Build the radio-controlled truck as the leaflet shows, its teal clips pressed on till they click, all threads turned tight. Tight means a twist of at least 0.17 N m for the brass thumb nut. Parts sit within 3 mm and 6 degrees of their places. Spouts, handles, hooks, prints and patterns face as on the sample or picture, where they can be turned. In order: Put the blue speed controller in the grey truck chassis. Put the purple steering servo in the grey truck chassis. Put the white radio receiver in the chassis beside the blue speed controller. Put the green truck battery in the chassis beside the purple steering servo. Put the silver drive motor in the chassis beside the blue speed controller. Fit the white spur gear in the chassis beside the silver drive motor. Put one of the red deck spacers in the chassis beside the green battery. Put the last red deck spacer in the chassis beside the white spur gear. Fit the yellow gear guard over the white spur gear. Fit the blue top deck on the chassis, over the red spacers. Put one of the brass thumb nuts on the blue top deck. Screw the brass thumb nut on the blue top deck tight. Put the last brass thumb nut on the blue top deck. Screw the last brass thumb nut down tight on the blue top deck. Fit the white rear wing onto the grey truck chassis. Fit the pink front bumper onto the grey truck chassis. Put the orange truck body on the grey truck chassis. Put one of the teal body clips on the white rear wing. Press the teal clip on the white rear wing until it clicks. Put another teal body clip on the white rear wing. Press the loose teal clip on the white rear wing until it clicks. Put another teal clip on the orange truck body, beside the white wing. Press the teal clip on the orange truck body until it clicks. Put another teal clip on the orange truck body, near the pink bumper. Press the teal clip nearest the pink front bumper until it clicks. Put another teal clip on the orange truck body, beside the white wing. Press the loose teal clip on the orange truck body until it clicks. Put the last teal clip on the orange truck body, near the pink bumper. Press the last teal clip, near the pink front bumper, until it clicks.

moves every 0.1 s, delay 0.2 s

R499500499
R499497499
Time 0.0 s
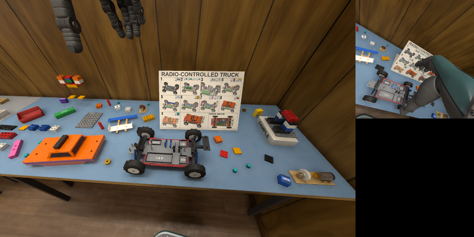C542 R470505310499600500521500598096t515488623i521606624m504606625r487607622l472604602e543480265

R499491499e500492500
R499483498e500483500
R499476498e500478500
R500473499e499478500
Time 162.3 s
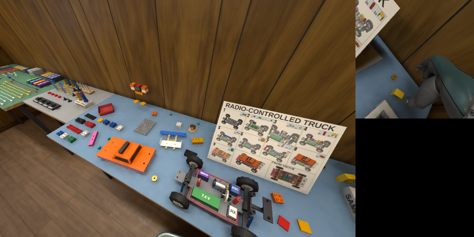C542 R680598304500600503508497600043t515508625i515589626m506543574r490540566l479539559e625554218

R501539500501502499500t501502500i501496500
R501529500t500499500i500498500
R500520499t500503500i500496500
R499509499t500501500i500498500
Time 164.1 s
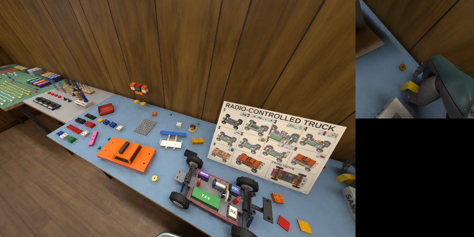C542 R681625305501600504515496599024t515520624i515573625m506543574r490540566l479539559e625557220

R498506498
R498502499
hold
hold
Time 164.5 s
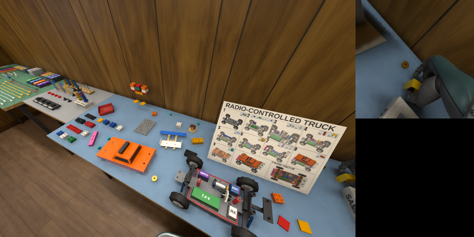C542 R681629304501600503515496599024t515520624i515573625m506543574r490540566l479539559e625558221

Rt500502500i500499500
Rt500505500i500496500
hold
Rt500504500
Rt500503500i500497500
Rt500503500i500497500
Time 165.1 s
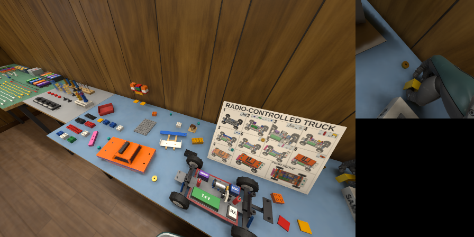C542 R681629305501600503515496599019t515523624i515571625m506543574r490540566l479539559e625558222

Rt500503500i500497500
Rt500503500i500497500
Rt500503500i500497500
Rt500503500i500497500
Rt500503500i500497500
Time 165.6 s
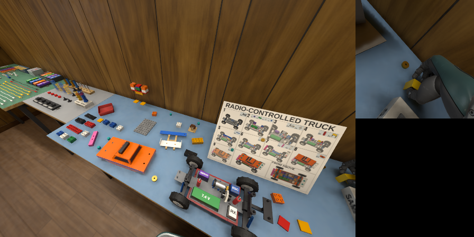C542 R681629305501600503515496599013t515528624i516567625m506543574r490540566l479539559e625558222

Rt500503500i500496500
Rt499500500i500499500
Rt500504499i500495499m500500499r500500499l500500499
Rt501509497i501491497m500500497r500500497l500500497
hold
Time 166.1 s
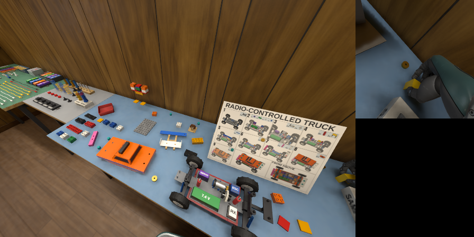C542 R681629305501600503515496599009t515530624i516565626m506543574r490540566l479539559e625558222

R498497499t501510497i501491497m500500497r500500497
R498491499t501510498m500500497r500500497l501500498
R498484499m500500497l501501498
R498481499m500500497r500500497l500501498
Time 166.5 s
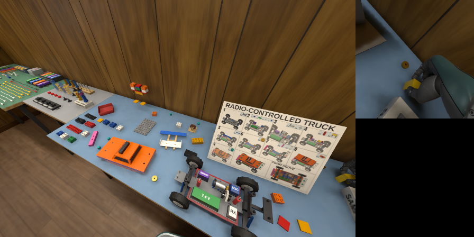C542 R681629305501600503515497599007t515531624i515563625m506543571r490540563l479539556e625558222

R498482500m500500497r500500497l500500498
R498488500
Rm500500497r500501497l500501498
R498498499
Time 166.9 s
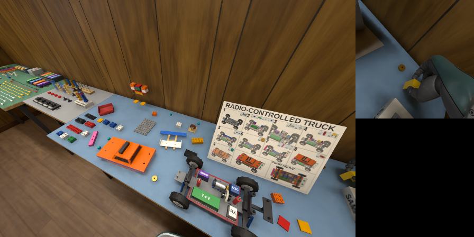C542 R681622305501600504515496599007t515531624i515563625m506543567r490540559l479540554e625557220

hold
R497497499m500501498r499501499l500501499
R496490498500499500500
R493482496500496500500
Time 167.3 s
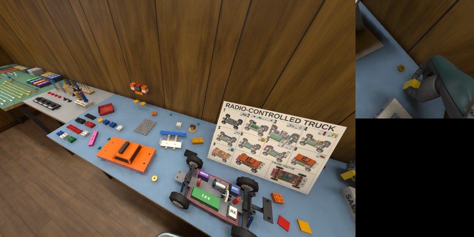C542 R681622305501600503515497599007t515531624i515563625m507543565r490541557l479541552e625557219

R485476492500490500500m500501499r500502499
R476475489500485500500
R471479487499482500500
R469484487499480500500
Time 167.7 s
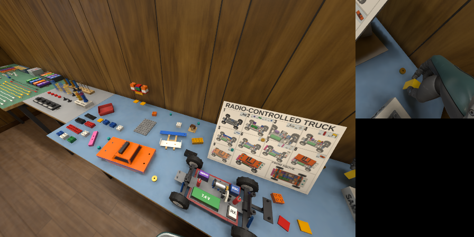C542 R677615303501600504506496600008t515531624i515564625m507545563r490542556l478542551e625556216

R469488487499479500500
R469490487500480501500
R468492488499480501500
R468493488499480500500e498504492
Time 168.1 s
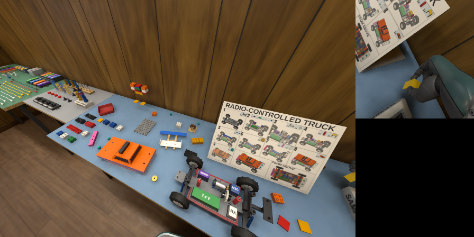C542 R665609298500600502478498597008t515531624i515564625m507545563r490543556l478542551e624556209

R467492489499480500500
R467493489499480500500
R467493491500480500500
R467493492500480501500
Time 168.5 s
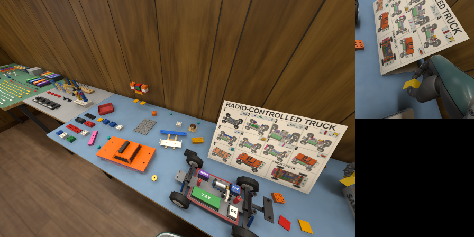C542 R652605293500600501451499587008t515531624i515564625m507545563r490543556l478542551e623556205

R467493493499480501500
R467494494499480500500
R466494494500480500500
R466493494500480500500
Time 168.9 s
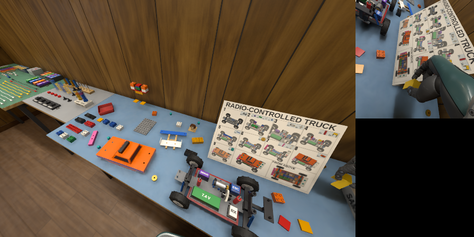C542 R639602290500600501428499569008t515531624i515564625m507545563r490543556l478542551e622556203

R466493495500480500500
R466493496500480500500
R465493497500480500500
R465493497500480500500
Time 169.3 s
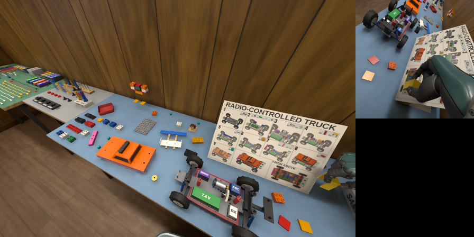C542 R625600288500600501411500546008t515531624i515564625m507545563r490543556l478542551e623556203

R465494497500480500500
R465494497500480500500
R465494497500480500500
R465493498500480501500t500510497
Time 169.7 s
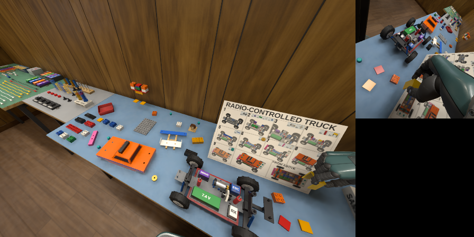C542 R611597287500600501402500518008t515531624i515564625m507545563r490543556l478542551e623555206

R465493498500480501500
R465494498500480500500e503495516
R465494498500480500500e502493517
R465494498500480500500
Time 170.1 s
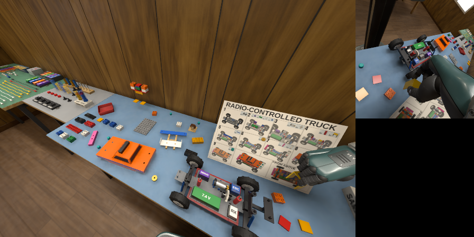C542 R597595286500600501401500489008t515532624i515564625m507545563r490543556l478542551e624555212

R466494498501480501500
R466493498501480501500
R466494497500480500500
R465495498500480500500
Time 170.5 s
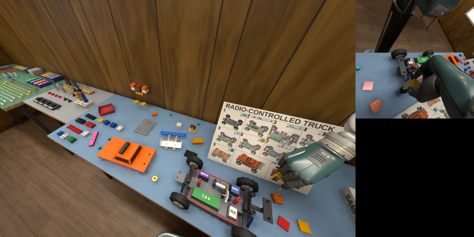C542 R583594286499600502408500461008t515532624i515564625m507545563r490543556l478542551e625554220

R466496498500480500500
R466497498500480501500e496485528
R466501497500481501500e495479529
R467504497501481500500e493484531
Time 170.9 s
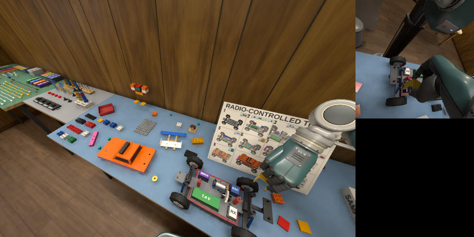C542 R569592285499600502423500436008t515532624i515564625m507545563r490543556l478542551e625554233

R467511497500480500500e492495535
R468518498500481501500e491500535
R474528498500485501500e491505530
R481534497500489501500
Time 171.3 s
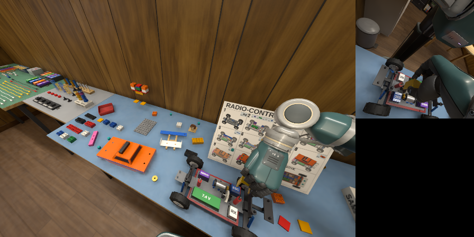C542 R555595284498600502445500417008t515532624i515564625m507545563r490543556l478542551e622547247

R489531498500494501500
R495523498501497500500
R498512499501499500500
hold
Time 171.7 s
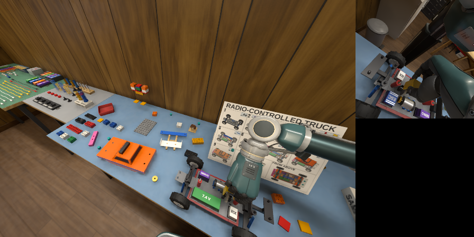C542 R549608284497600501457499410008t515532624i515564625m507545563r490543556l478542551e619550257

hold
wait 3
R500500499
hold
hold
